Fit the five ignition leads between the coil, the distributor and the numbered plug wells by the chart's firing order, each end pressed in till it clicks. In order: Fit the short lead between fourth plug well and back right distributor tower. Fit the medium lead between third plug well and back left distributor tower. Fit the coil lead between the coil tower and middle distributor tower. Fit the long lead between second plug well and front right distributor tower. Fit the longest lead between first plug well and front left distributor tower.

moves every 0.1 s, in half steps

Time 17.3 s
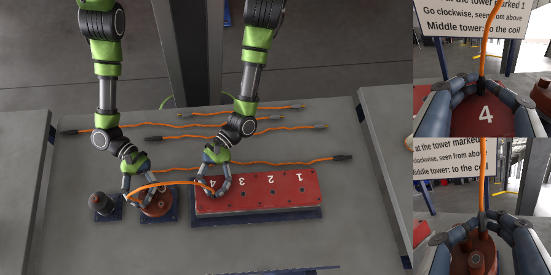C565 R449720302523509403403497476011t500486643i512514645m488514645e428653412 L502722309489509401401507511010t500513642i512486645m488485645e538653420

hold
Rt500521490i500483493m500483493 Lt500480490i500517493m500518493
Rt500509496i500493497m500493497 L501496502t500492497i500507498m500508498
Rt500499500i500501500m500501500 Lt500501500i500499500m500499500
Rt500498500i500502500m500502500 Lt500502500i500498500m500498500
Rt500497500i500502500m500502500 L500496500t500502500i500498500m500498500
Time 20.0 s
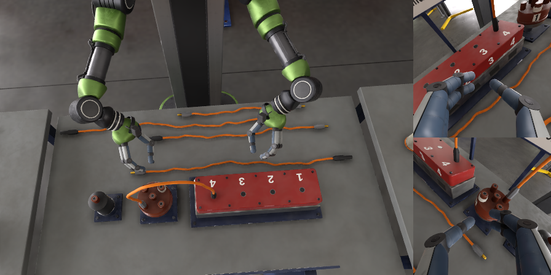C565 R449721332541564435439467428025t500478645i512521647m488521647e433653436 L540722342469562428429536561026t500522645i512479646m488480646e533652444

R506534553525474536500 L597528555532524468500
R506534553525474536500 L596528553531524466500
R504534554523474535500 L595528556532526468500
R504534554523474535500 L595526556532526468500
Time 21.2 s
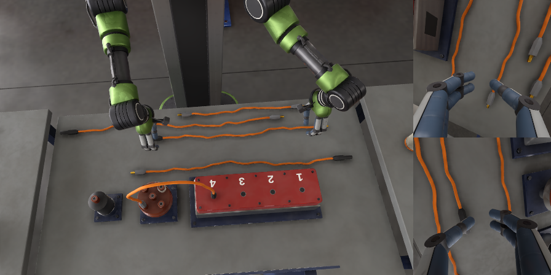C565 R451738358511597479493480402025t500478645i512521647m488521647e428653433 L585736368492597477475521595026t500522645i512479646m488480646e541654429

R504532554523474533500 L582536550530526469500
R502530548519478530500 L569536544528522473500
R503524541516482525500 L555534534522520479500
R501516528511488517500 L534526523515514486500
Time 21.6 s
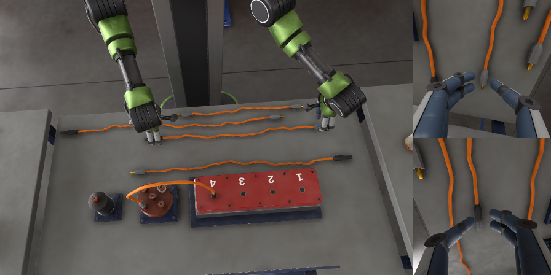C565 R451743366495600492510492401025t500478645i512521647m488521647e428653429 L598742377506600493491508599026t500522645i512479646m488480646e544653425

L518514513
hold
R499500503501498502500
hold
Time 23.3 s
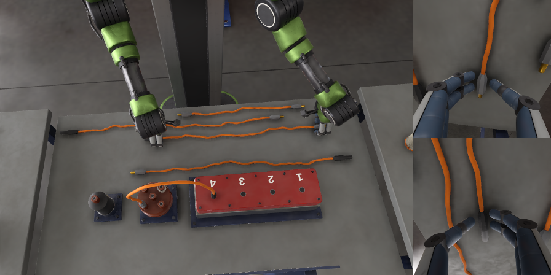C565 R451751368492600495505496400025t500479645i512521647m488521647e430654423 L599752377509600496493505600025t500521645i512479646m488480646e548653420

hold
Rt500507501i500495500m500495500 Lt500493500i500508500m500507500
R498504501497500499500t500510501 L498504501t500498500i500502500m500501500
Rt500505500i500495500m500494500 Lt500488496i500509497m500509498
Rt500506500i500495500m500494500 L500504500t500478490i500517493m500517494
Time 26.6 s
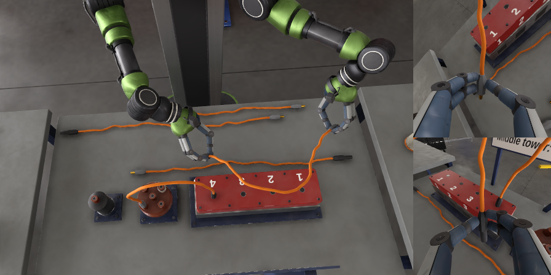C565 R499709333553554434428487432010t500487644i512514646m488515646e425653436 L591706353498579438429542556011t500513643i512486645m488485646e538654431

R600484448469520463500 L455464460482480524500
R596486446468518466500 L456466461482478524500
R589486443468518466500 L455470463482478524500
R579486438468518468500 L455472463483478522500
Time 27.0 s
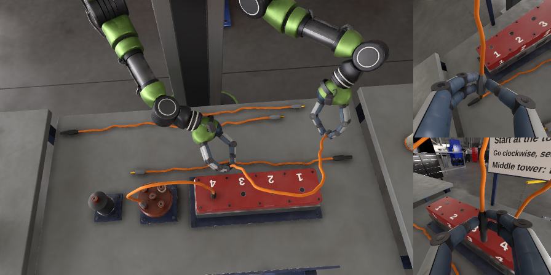C565 R514706323554531421419492442010t500487644i512514646m488515646e428654427 L584700346497572431417537543011t500513643i512486645m488485646e536653433

R567486431469518470500 L454476465483478522500
R550488433472518475500 L462478470485480521500
R532488439478514481500 L468482476487484518500
R517490460487510487500 L480488487
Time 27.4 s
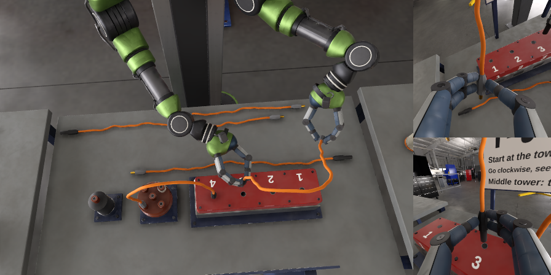C565 R522704314549513414414495450010t500487644i512514646m488515646e436653414 L579697341497567426410531532011t500513643i512486645m488485646e533653436

hold
R501496494 L494496499
hold
hold
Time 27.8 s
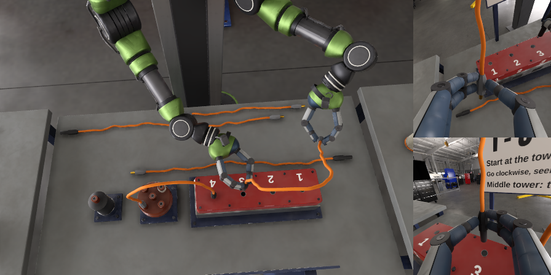C565 R523703311548509413413497452010t500487644i512514646m488515646e438653412 L578697340497566425409529530011t500513643i512486645m488485646e533653436

hold
Rt500526486i500477488m500476488
hold
L497498502t500479490i500522489m500522489
hold
R497498502
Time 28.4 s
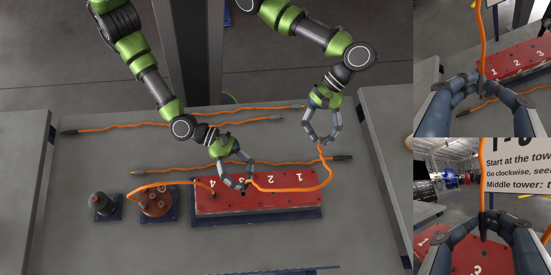C565 R523703311548509413413497452010t500487644i512514646m488514646e438653411 L578697340497566425409529530011t500513643i512486645m488486645e533653436

hold
hold
hold
R498500501 L499500503
R499510503e502512499 L499508503e500512500
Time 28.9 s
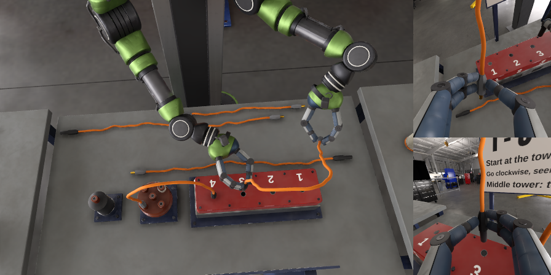C565 R523703311548509413413497452010t500487644i512514646m488514646e438653412 L578697340497566425409529530011t500513643i512486645m488486645e533653436

R499524503e502528499 L499524503e500528500
R499540503e500544500 L499540503e500544500
R498546501e500550500 L498546501e500550500
R498538501e500542500 L498538501e500542500
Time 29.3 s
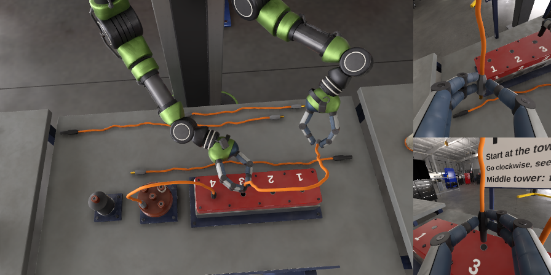C565 R523709311548509413413497452010t500487644i512514646m488514646e438658411 L578703340497566425409529530011t500513643i512486645m488486645e533658436

R498522501e500526500 L498522501
hold
hold
hold
hold
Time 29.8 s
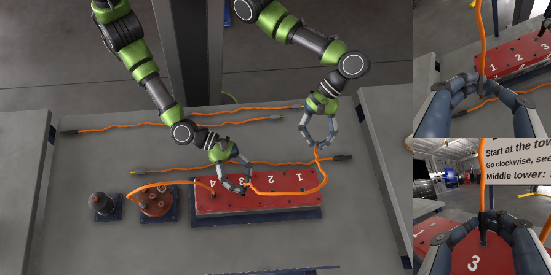C565 R523711311548509413413497452010t500487644i512514646m488514646e438661412 L578705340497566425409529530011t500513643i512486645m488486645e533662436

R501504502497500499500
R502508503496500500500
R502512503
R502514503
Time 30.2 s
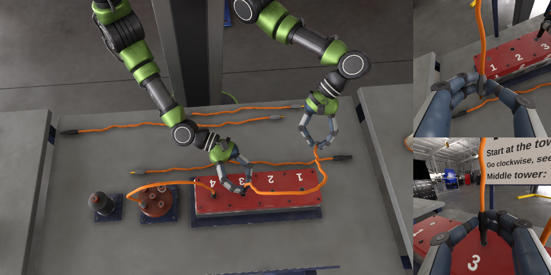C565 R523712311548508413413496452010t500487644i512514646m488514646e439661411 L578705340497566425409529530011t500513643i512486645m488486645e533662436

R500518500
R502518499
R501516497
R502512499
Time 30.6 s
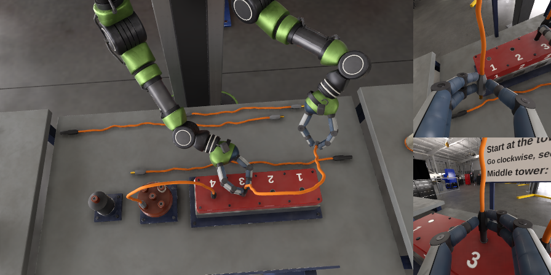C565 R524715310548508413413495452010t500487644i512514646m488514646e440660408 L578705340497566425409529530011t500513643i512486645m488486645e533662436

R498508501
hold
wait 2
R498506501
R498514501
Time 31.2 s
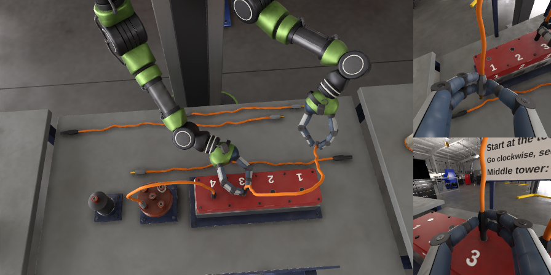C565 R524717310548508413413495452010t500487644i512514646m488514646e441660407 L578705340497566425409529530011t500513643i512486645m488486645e533662436

R498522501
R499524503
R498528504
R498526504
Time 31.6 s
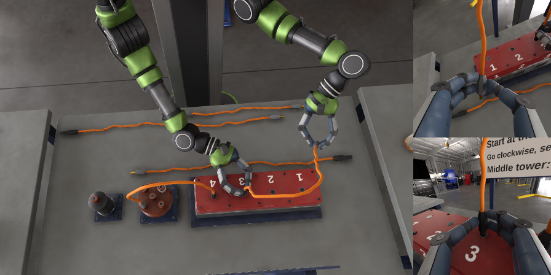C565 R524720310548507413413496452010t500487644i512514646m488514646e443659404 L578705340497566425409529530011t500513643i512486645m488486645e533662436

R499524503
R498528504t500525487i500476488
R498532504
R497536502t500527485i500478490m500477490
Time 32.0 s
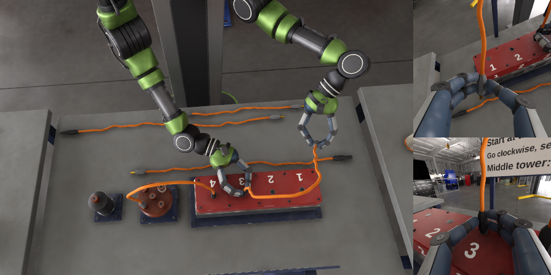C565 R524722310548506412413495452010t500487644i512514646m488514646e445658401 L577705341497566425409530530011t500513643i512486645m488486645e533662436

hold
hold
R498510504
R498502504
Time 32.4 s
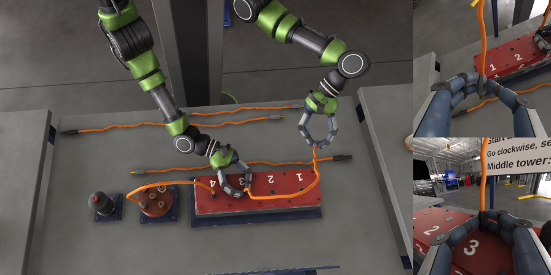C565 R524723310548506412413495452010t500487644i512515646m488515646e446658400 L577705341497566425409530530011t500513643i512486645m488486645e533662436

R498496504
R498492504
Lt500479491m500522489
hold
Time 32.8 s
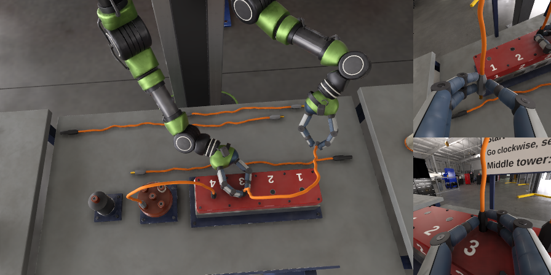C565 R524722310548508413413495452010t500487644i512515646m488515646e444659403 L578705340497566425409529530011t500514643i512486645m488486645e533662436

hold
hold
hold
hold
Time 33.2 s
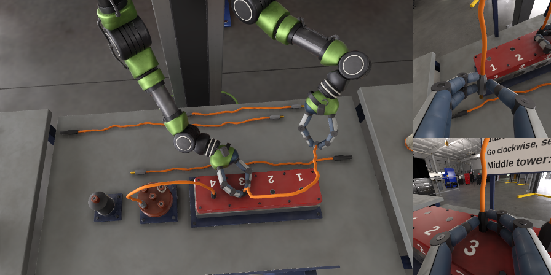C565 R524722310548508413413495452010t500487644i512514646m488515646e444659403 L578705340497566425409529530011t500514644i512487645m488487645e533662436

hold
hold
R498498504
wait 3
Rt500517492i500486494m500485494
R498496501t500503499i500497499m500497499 Lt500477489
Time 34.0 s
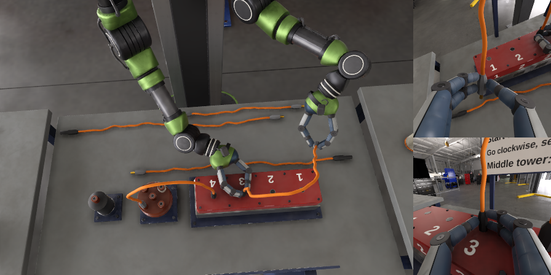C565 R524722310548508413413495452011t500487644i512515646m488515647e445659402 L578705340497566425409529530011t500514644i512487645m488487645e533662436

R498494501t500499500i500501500m500501500
Rt500498500i500502500m500502500
Rt500497500i500503500m500503500
Rt500496500i500504500m500504500
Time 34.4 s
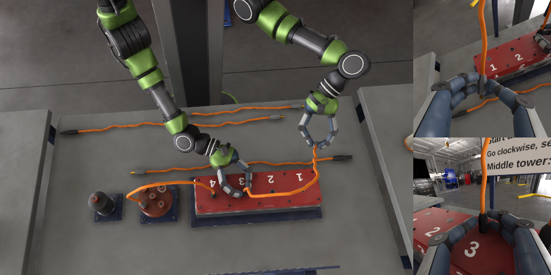C565 R524722310548508413413495452017t500483645i512517646m488518647e444659403 L578705340497566425409529530011t500514644i512487645m488487645e533662436

Rt500495500i500504500
Rt500496501
Rt500497501
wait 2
L498498504
R498498504
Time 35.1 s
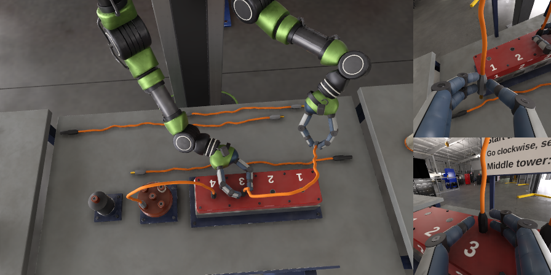C565 R524722310548508413413495452025t500478646i512521646m488521647e444659403 L578705340497566425409529530011t500514644i512487645m488487645e533662436

hold
R496494512501498502500 L487496501498500501500
R493482530504492510500 L459494495500498504500
R481472552506488520500 L427490490501498509500
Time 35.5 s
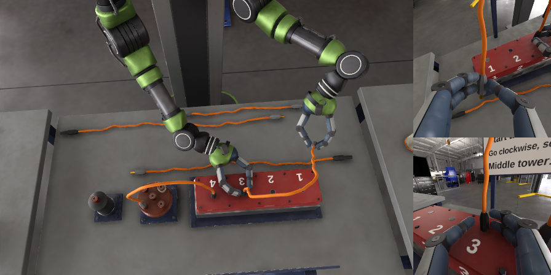C565 R524721312550510414414494450025t500478646i512521646m488521647e442660405 L575705340496566425409528529011t500514644i512487645m488487645e532662437

R460464571509482530500 L395488484501498513500
R435466577511480536500 L376484480501498516500
R413476572511480540500 L366486479502498518500
R398490563514482544500 L367486478502498518500
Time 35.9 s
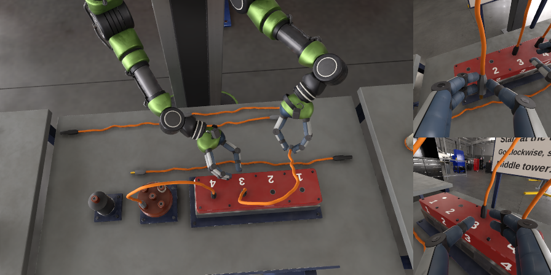C565 R516717323555523420421483441025t500478646i512521646m488521647e430662423 L558703337493566425407521528011t500514644i512487645m488487645e530660444

R391502556515482545500 L370488479499500517500
R389510549516482547500 L374490478497500518500
R390516547519482548500 L377492479496500517500
R390522544519482548500 L380494479494500516500
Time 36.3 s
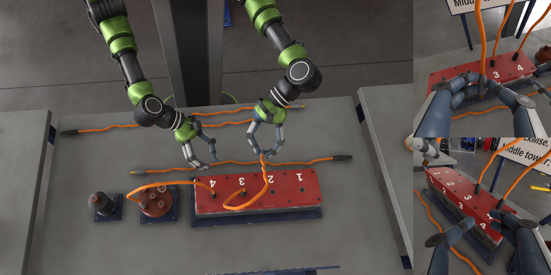C565 R496718332554546430436469430025t500478646i512521646m488521647e425661435 L535702332487565425405512527011t500514644i512487645m488487645e532660451

R391526541519484548500 L380496479492502517500
R394528539517484546500 L380500479489502516500
R396528538517484546500 L382504478486502516500
R396530538519482545500 L382510478484502515500
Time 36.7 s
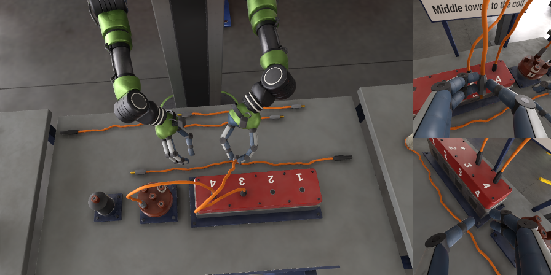C565 R479723339546565439452461422025t500478646i512521646m488521647e426661440 L516702328481559422404506527011t500514644i512487645m488487645e538659453

R396530538520482546500 L382514476481502515500
R398530537520482546500 L383516473476504515500
R399528539520482546500 L382520468474504514500t500477488i500520491
R399528539520482546500 L384522463468504513500
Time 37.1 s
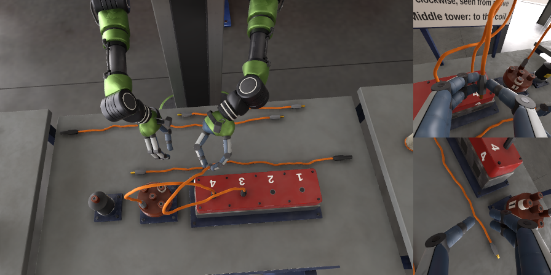C565 R464728344535579449467460415025t500478646i512521646m488521647e427660441 L500704324477549416404502528011t500514644i512487645m488487645e543660450

R399526539519482545500 L385522457467502512500
R398526537519482545500 L388524451464502511500
R398526537519482545500 L392522443465502508500
R401528537520482546500 L396522438465500508500
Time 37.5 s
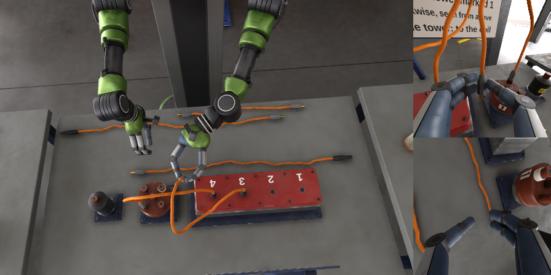C565 R445733351516591462488463408025t500478646i512521646m488521647e429660441 L479707315473529408404502529011t500514644i512487645m488487645e543662438

R403526538519484545500 L401522435467500507500
R411524535520484542500 L411524438470500505500
R422520531515486535500 L427524449474500504500
R441516523513488527500 L447520462481500503500
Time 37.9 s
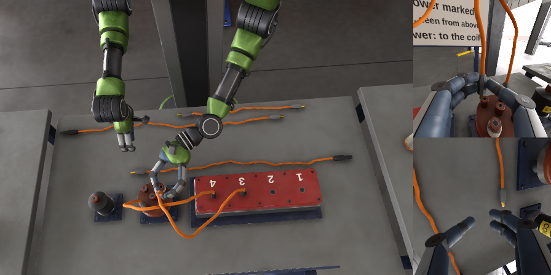C565 R430736356498596471503471404025t500478646i512521646m488521647e429661440 L465711305472512405404503528011t500514644i512487645m488487645e535662421

R465510515 L471512481
hold
L497500499
R502500503501500502500
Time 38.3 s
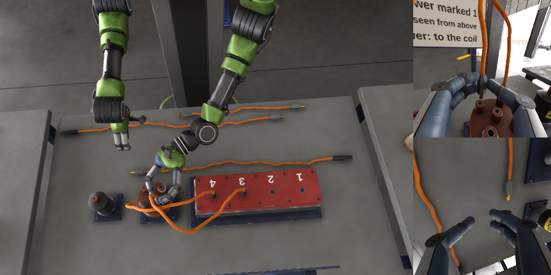C565 R427737358494596473506474404025t500478646i512521646m488521647e429661440 L463712303472509404404504528011t500514644i512487645m488487645e532661415

hold
hold
hold
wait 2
R504500502 L502498503
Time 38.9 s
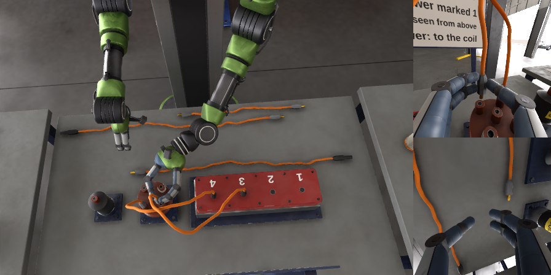C565 R427737358494596474506474404025t500478646i512521646m488521647e429661440 L463712303472509404404504528011t500514644i512487645m488487645e532661415

hold
hold
hold
L504504502499500498500
L504508502
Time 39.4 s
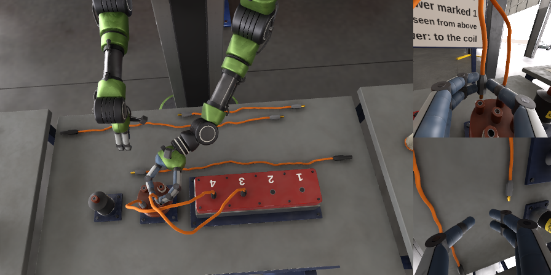C565 R427738358494596474506474404025t500478646i512521646m488521647e429661440 L463712303472509404404504528011t500514644i512487645m488487645e532661415

L504514502
L503516501
L502520499
L500518496
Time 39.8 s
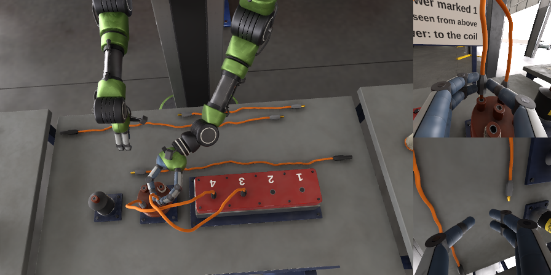C565 R427738358494596474506474404025t500478646i512521646m488521647e429661440 L463714303472509404404504528011t500514644i512487645m488487645e531660413

L499518498
L499514498
L498508501502502499500
L501504502m500520491
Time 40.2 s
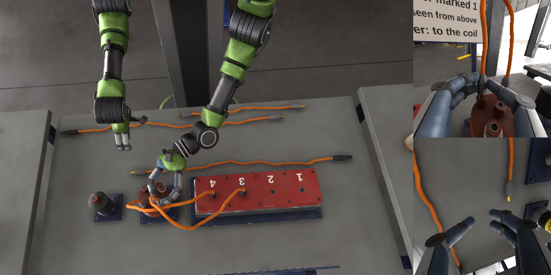C565 R427738358494596474506474404025t500478646i512521646m488521647e429661440 L463717303472509404404505528011t500514644i512487645m488487645e529660411

hold
hold
hold
hold
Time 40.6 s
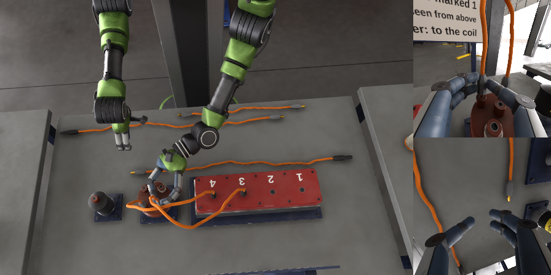C565 R427738358494596474506474404025t500478646i512521646m488521647e429661440 L463717302472510405404505529011t500514644i512487645m488487645e530660411

L501508502
L501512502
L501518502
L502520503
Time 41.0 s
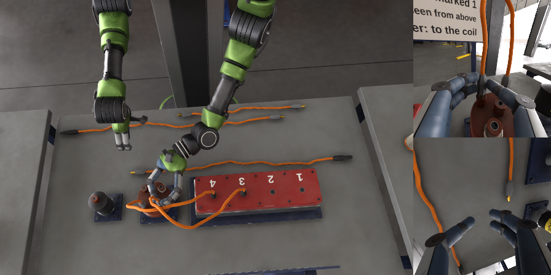C565 R427738358494596474506474404025t500478646i512521646m488521647e429661440 L463718302472509405404505529011t500514644i512487645m488486645e529659410

L501520502
L502522503
L501526502
L504530502
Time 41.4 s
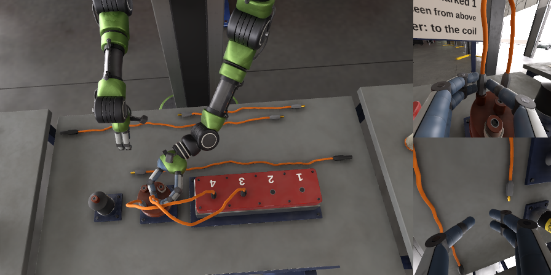C565 R427737358493596473506474404025t500478646i512521646m488521647e429661440 L463719303471508404404505529011t500514644i512487645m488486645e528659408

R499500498 Lt500475486i500520491m500519491
L503520501
L503512501
L503504501
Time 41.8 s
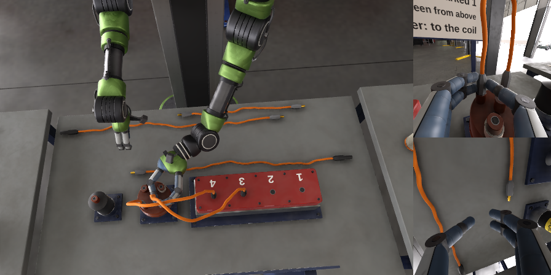C565 R427737358494596473506474404025t500478646i512521646m488521647e429661440 L463720303472508404404505529011t500514643i512486645m488486645e527658407

L503498501
L503496501502500499500
L503496501
hold
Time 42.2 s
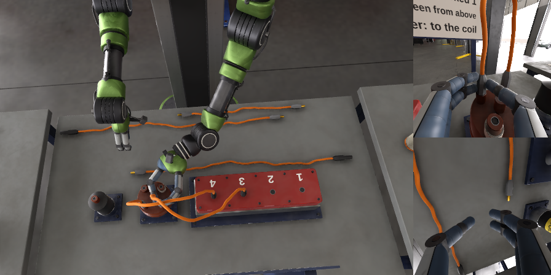C565 R427738358494596474506474404025t500478646i512521646m488521647e429661440 L463720303472509405404505529011t500514643i512486645m488486645e528659409

hold
hold
Lt500481491i500515494m500515494
L501496502t500493497i500505498m500505498
Lt500501500i500499500m500499500
Lt500502500i500498500m500498500
Lt500502500i500497500m500497500
Li500498500
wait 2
R501498502
hold
R502498503 L503496508
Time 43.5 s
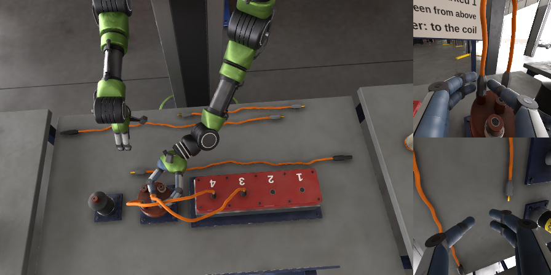C565 R427737358494596474506474404025t500478646i512521646m488521647e429661440 L463720303472509405404505529018t500517644i512483646m488482645e529659409

R515498512 L513484527504506495500
R527500520503500501500 L528472551507514488500
R543500530504500500500 L557468578513522480500t500501500i500498500m500499500
R551500536507500500500 L584472594518524472500t500503501i500497501m500498501
